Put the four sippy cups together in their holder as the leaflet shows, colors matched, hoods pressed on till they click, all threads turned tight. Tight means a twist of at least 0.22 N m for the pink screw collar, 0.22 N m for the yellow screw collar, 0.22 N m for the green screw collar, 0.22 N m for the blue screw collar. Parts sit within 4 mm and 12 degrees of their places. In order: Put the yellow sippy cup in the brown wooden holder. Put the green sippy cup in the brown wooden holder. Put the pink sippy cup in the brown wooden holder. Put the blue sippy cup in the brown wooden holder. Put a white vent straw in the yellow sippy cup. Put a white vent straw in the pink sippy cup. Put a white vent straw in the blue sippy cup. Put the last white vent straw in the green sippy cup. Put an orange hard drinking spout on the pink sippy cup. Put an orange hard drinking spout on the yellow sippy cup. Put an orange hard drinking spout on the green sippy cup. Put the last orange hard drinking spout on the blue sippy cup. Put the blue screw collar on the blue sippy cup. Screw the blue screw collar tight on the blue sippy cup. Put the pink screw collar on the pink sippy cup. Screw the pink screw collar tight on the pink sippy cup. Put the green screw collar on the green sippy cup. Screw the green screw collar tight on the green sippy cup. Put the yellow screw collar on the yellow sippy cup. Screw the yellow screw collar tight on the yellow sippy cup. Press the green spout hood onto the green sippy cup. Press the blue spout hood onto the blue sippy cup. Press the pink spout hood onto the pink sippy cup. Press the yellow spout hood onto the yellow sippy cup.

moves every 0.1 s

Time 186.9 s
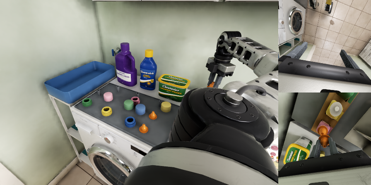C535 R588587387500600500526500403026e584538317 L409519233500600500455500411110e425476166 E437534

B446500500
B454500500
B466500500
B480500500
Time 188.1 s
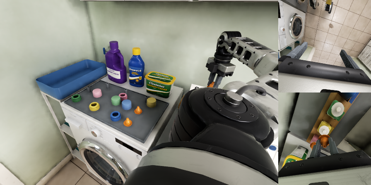C535 R589587387500600500526500403026e587538315 L409519233500600500455500411110e428476164 E437534

R500512501
R500513501
R500511501
R500507500
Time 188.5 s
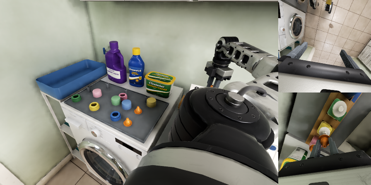C535 R589592387500600500526500403026e587540315 L409519233500600500455500411110e428476164 E437534

R500503500
hold
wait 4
R508504500
R515508501
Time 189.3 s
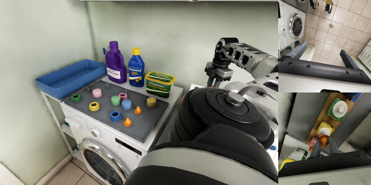C535 R590593387500600500526500403026e587540315 L409519233500600500455500411110e428476164 E437534

R512511501
R504512501
R500511500
R500509500
